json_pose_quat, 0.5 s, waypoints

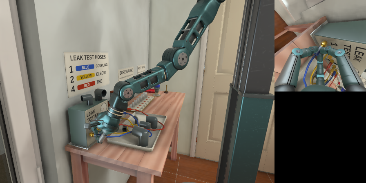R 503 303 869, 65 -28 -71, 29 -77 56, 9, tips 0 -15 152, 7 4 149, -13 8 152. Base. Camera 148 839 1211, 30 -92 -24, -95 -31 1
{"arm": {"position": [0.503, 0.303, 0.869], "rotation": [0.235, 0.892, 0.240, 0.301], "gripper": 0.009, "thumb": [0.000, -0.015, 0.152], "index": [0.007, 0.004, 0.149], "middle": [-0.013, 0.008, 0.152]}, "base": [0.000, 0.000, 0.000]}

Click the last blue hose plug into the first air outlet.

{"arm": {"position": [0.506, 0.303, 0.869], "rotation": [0.235, 0.892, 0.239, 0.302], "gripper": 0.000, "thumb": [0.000, -0.001, 0.144], "index": [-0.007, -0.003, 0.140], "middle": [0.003, -0.007, 0.140]}}
